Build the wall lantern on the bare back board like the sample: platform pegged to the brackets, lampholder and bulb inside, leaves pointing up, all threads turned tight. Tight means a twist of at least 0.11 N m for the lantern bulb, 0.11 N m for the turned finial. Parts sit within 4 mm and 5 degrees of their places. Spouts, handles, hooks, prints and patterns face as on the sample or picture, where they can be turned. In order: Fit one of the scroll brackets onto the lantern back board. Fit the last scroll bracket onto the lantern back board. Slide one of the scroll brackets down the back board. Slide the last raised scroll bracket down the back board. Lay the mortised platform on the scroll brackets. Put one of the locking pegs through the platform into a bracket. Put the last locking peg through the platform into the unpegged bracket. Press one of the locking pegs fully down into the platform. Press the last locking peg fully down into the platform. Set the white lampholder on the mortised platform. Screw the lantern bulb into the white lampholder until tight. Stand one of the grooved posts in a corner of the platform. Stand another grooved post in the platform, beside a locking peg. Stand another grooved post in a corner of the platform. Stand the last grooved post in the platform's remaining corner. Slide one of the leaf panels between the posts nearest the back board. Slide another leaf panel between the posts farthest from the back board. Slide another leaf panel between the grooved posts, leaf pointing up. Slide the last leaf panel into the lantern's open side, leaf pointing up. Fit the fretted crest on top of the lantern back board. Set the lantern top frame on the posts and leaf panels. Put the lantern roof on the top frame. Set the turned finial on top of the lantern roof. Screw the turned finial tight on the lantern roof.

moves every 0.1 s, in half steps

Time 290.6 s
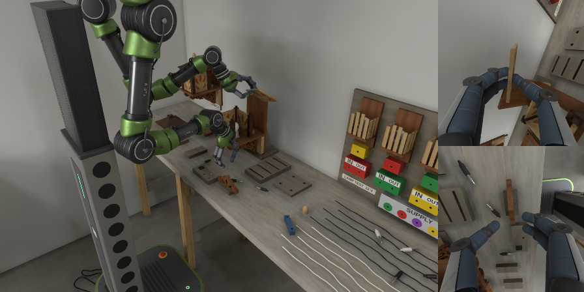C530 R506692546501600500420501440037t500472645i512526646m488526646e434627472 L535628591581549531473580446000t500508645i512491646m488491646e417626582

L482476497444430514500
L484480503443430517500
L487486509443430520500
L486488512443430523500
L486490515444430524500
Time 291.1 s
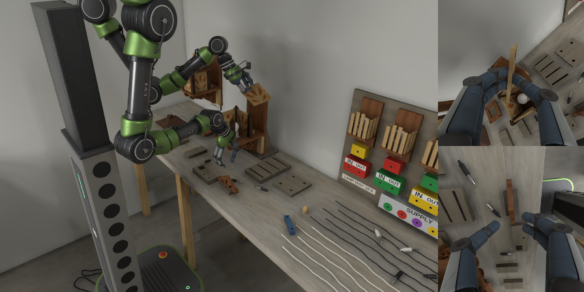C530 R506692546501600500420501440037t500472645i512526646m488526646e434627472 L532626592556572541498551414000t500508645i512491646m488491646e426623582

L483492517447430527500
L482494518447432530500
L479496518448432531500
L476498518448432534500
L475504516449434536500
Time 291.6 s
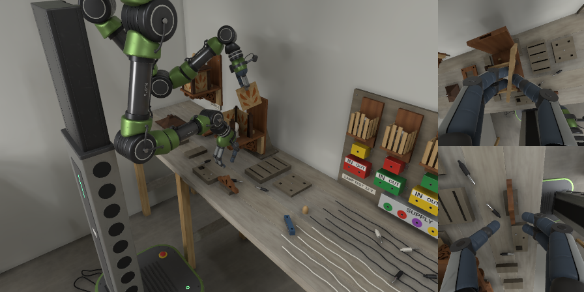C530 R506692546501600500420501440037t500472645i512526646m488526646e434627472 L528626595522593530533522408000t500508645i512491646m488491646e436617586

L475512514452436536500
L478520511456442535500
L485526507464454528500
L491530505476468521500
L494524502486482512500
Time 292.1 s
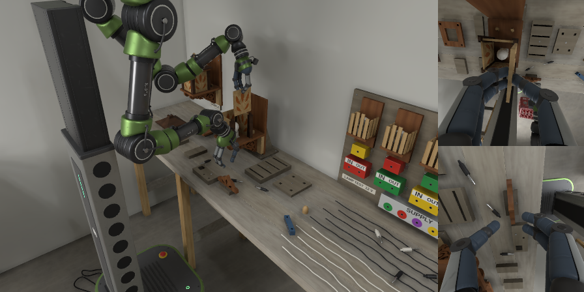C530 R506692546501600500420501440037t500472645i512526646m488526646e434627471 L525630597497599510557510419000t500508645i512491646m488491646e441613591

hold
hold
hold
hold
L497506500501500502500
L500514500t500484492m500517491
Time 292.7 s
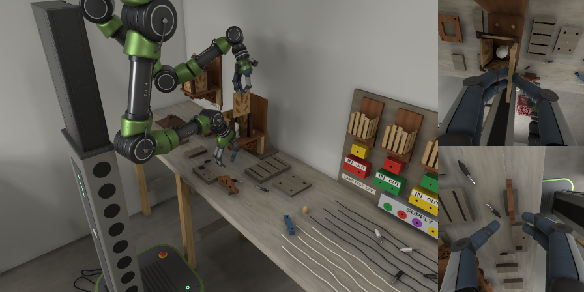C530 R506692546501600500420501440037t500472645i512526646m488526646e434627471 L524632597494600507560509421000t500508645i512491646m488491646e441613592

L500520500
L497522500503500500500
L497522500
L497520500
hold
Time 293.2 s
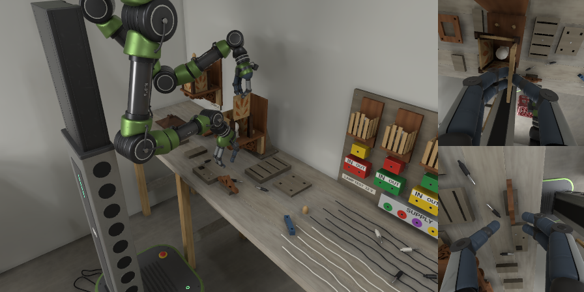C530 R506692546501600500420501440037t500472645i512526646m488526646e434627471 L525636597494599509560511421000t500508645i512491646m488491646e440614591

L497506500
hold
hold
hold
L497522500
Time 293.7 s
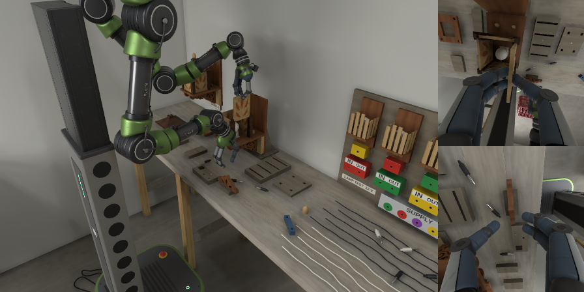C530 R506692546501600500420501440037t500472645i512526646m488526646e434627471 L525637597494599509560511421000t500508645i512491646m488491646e440614591

L497546500
L494576500
L496592501499500498500
L496604501
L496604501
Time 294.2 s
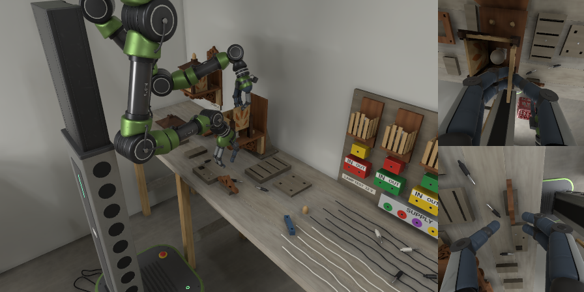C530 R506692546501600500420501440037t500472645i512526646m488526646e434627471 L524652597494599508560510421000t500508645i512491646m488491646e436617590

L494594500500502497500
L497578500
L497560500
L497544500
L497526500
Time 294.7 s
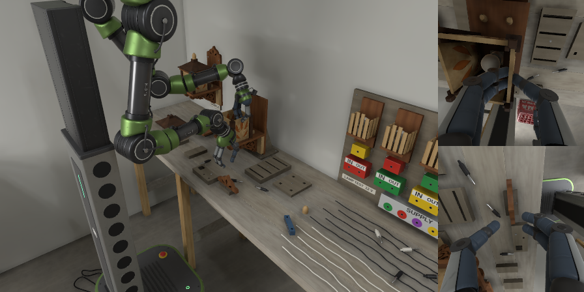C530 R506692546501600500420501440037t500472645i512526646m488526646e434627471 L524666597495600508559510420000t500508645i512491646m488491646e433619590

hold
hold
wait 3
L497504500t500492497i500508497m500508497
L497502500t500500501i500501500m500501500
L497500500t500502500i500499500m500499500
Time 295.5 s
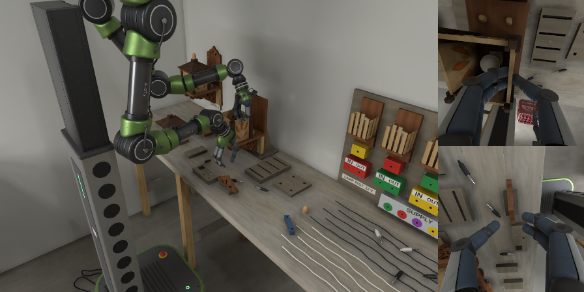C530 R506692546501600500420501440037t500472645i512526646m488526646e434627472 L525666597495600508559510420001t500509645i512490646m488490646e433619590

Lt500503500i500497500m500497500
Lt500503499i500496500m500496500
Lt500503500i500496500m500496500
Lt500504500i500498500m500498500
Lt500504500i500498500m500498500
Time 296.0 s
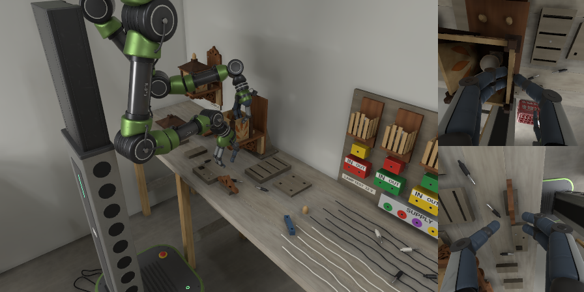C530 R506692546501600500420501440037t500472645i512526646m488526646e434627471 L525666597495600508559510420009t500513645i512486646m488486646e432619590

R497502500 L497494500
R500520497 L497474500m500498501
R502540496 L497452500t500501501
R503554492 L494432505498496501500
R503558492501498502500 L487426516498492501500
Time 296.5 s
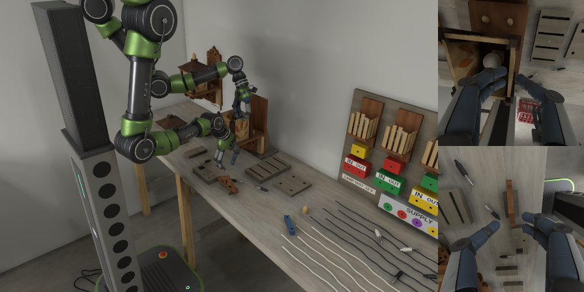C530 R506696546500600500420500440037t500472645i512526646m488526646e434627472 L524661597495600508560510420015t500517646i512485646m488484647e433619590

R502542493 L471434546498478501500
R500524497 L453450580498464501500i500499501
L435474611498448504500
L423498632498440504500
L418522638500434503500
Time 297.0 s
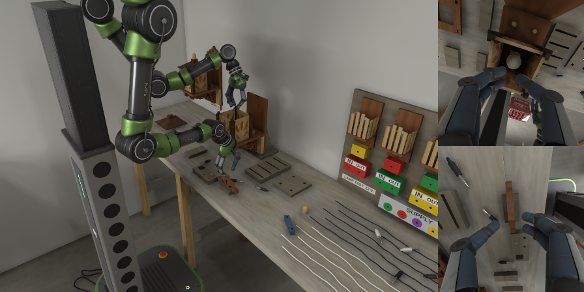C530 R507702545500600501420500439037t500472645i512526646m488526646e434628473 L516652612492600505576510436016t500517646i512484647m488484647e429620594

L420540640498432501500
L420556637500432500500
L424566633500432500500
L427576631502432499500
L429586626502432499500
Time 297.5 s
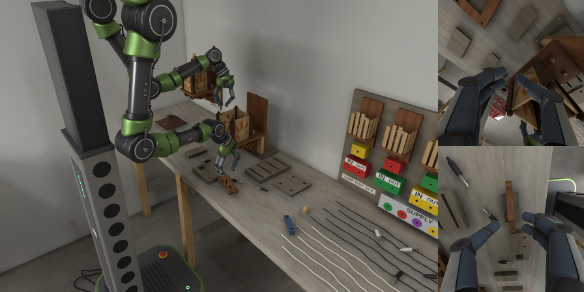C530 R507702545500600501420500439037t500472645i512526646m488526646e434628473 L502663638490600500597510476016t500517646i512484647m488484647e418624599

L434596623503434497500
L436604616503434497500
L442612610505436496500
L445618605506436495500
L450626598506438492500
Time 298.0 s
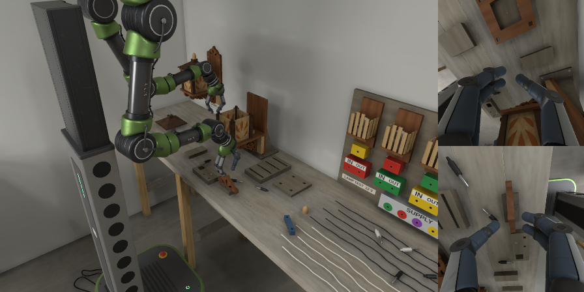C530 R507702545500600501420500439037t500472645i512526646m488526646e434628473 L490682660493600497598508519016t500517646i512484647m488484647e412625602

L455632592506438492500
L461634581506442492500
L466630571508448493500
L476612555508460493500
L481588540506470495500
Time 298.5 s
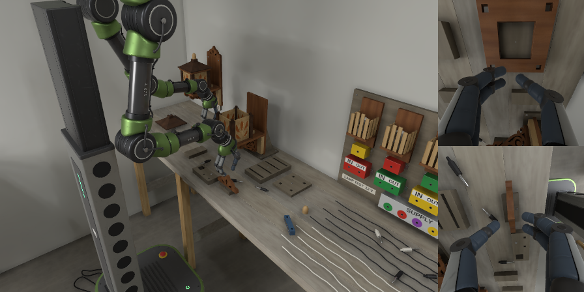C530 R507702545500600501420500439037t500472645i512526646m488526646e434628473 L483707676498600498584503554016t500517646i512484647m488484647e413623609

L491554523505482496500
hold
L497508503
hold
hold
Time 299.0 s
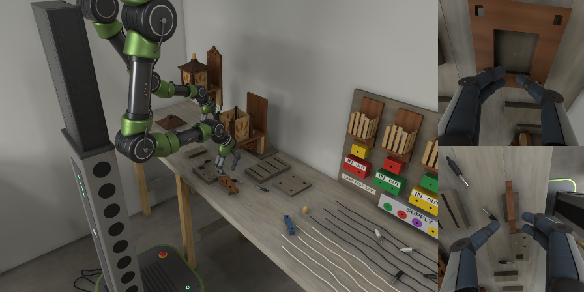C530 R507702545500600501420500439037t500472645i512526646m488526646e434628473 L482714679500600499580501560016t500517646i512484647m488484647e415622612

hold
hold
hold
R500500497 L502500499
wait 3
L499498498
hold
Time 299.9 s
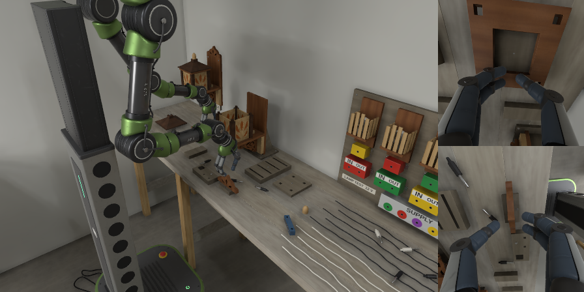C530 R507702545500600501420500439037t500472645i512526646m488526646e434628473 L482715680500600500580500560016t500517646i512484647m488484647e415621612

hold
R497524500t500505500i500496500m500495500
R497548500
R497562500i500496500
R497558500t500505500i500496500m500495500
R499540498t500505500i500496500m500495500
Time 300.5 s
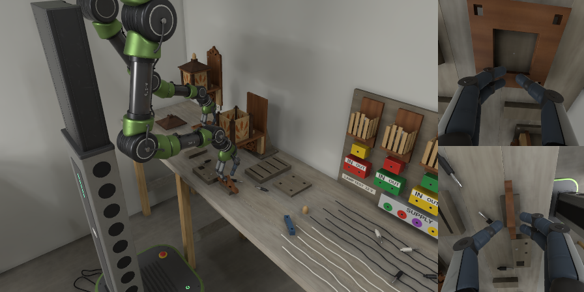C530 R507710545500600501420500439027t500478645i512522646m488521646e435628475 L482715679500600500580501560016t500517646i512484647m488484647e415621612

Ri500496500
Rt500505500i500496500m500495500
Rt500505500i500496500m500495500
Ri500496500m500495500
Rt500505500i500496500m500495500
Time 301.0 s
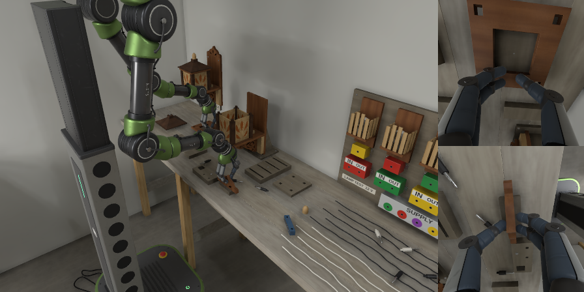C530 R507712545500600501420500439014t500485645i512516646m488515647e436628475 L482715679500600500580500560016t500517646i512484647m488484647e415621612

Rt500502500i500496500m500495500
Rt500499500i500496500m500501500
Rt500506498i500497499m500495498
Rt500518491i500489495m500487494
Rt500528484i500481491m500478490
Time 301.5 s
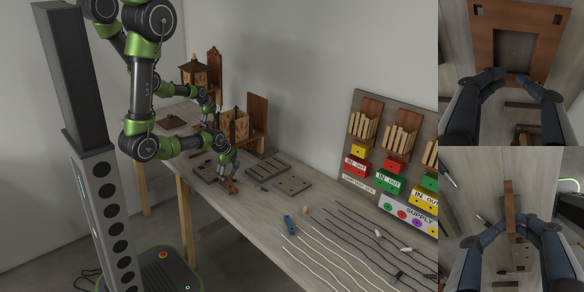C530 R507712545500600501420500439009t500487645i512514646m488513647e436628475 L482715679500600500580501560016t500517646i512484647m488484647e415621612

Rt500529482i500478489m500475488
R499496498t500527484 Lt500504500i500497500m500497500
R500478500i500477489 Lt500512500i500489500m500488500
R500454500t500526485 Lt500520500i500481500m500480500
R500426506m500475487 Lt500525500i500475500m500474500
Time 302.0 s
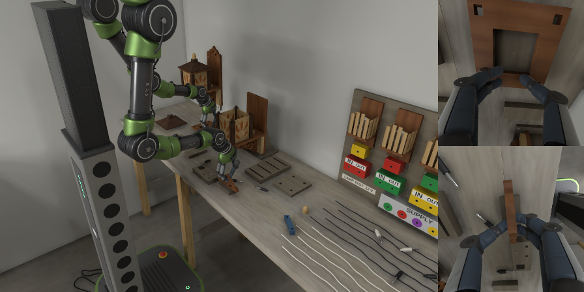C530 R507710545500600501420500439007t500489644i512513646m488513646e435628475 L482715679500600500580501560034t500526646i512475647m488475647e415621612

R499404514 Lt500527499i500472499m500472499
R501380528 Lt500528499i500471499m500471499
R503362540 Lt500527500i500472500m500476500
R506348553 Lt500522500i500479500m500479500
R509344560 Li500487500
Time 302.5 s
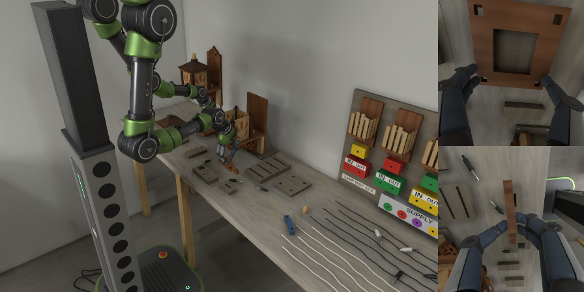C530 R507688551500600501420501439007t500489644i512513646m488513646e437628474 L482715679500600500580501560114t500567646i512434647m488436647e415621612

R516346568 Lt500508499i500492499m500490499
R520348572
R526354580 Lm500497500
R532358586 Lt500501500
R538366594
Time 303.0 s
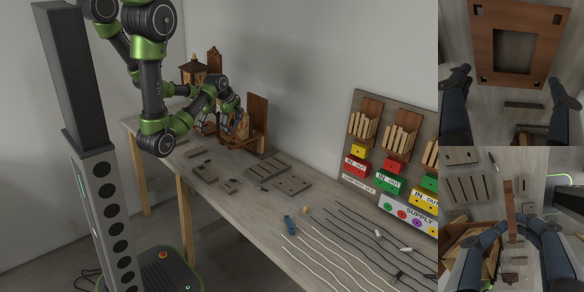C530 R512660565500600501421501439007t500489644i512513646m488513646e449631488 L482715680500600500580501560126t500575645i512427647m488426646e415621612

R546372600
R553384608498500501500
R559394615
R564408624
R569420630
